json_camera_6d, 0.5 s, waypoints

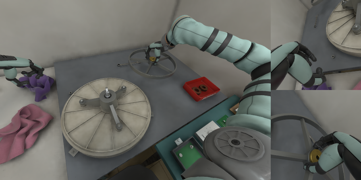R 83 -152 537, -10 65 75, -59 -64 48, 35, tips 13 14 104, 19 61 105, 6 63 106. L -359 -30 370, -11 65 75, -51 61 -60, 11, tips 15 -23 90, 14 -56 92, 5 -37 62. Base. Head -30 38. Camera 435, 11 -65 -75
{"right": {"position": [0.083, -0.152, 0.537], "rotation": [-0.798, 0.399, -0.452, -0.595, -0.644, 0.481], "gripper": 0.035, "thumb": [0.013, 0.014, 0.104], "index": [0.019, 0.061, 0.105], "middle": [0.006, 0.063, 0.106]}, "left": {"position": [-0.359, -0.030, 0.370], "rotation": [0.853, 0.449, -0.267, -0.511, 0.613, -0.603], "gripper": 0.011, "thumb": [0.015, -0.023, 0.090], "index": [0.014, -0.056, 0.092], "middle": [0.005, -0.037, 0.062]}, "base": [0.000, 0.000, 0.000], "head": [-0.517, 0.666]}

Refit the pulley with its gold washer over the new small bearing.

{"right": {"position": [-0.012, -0.111, 0.394], "rotation": [-0.876, 0.297, -0.380, -0.471, -0.699, 0.538], "gripper": 0.021, "thumb": [0.016, 0.047, 0.093], "index": [0.019, 0.046, 0.101], "middle": [0.004, 0.045, 0.099]}, "left": {"position": [-0.359, -0.030, 0.369], "rotation": [0.853, 0.449, -0.267, -0.511, 0.613, -0.602], "gripper": 0.012, "thumb": [0.015, -0.023, 0.090], "index": [0.014, -0.056, 0.092], "middle": [0.005, -0.036, 0.062]}, "base": [0.000, 0.000, 0.000], "head": [-0.519, 0.665]}
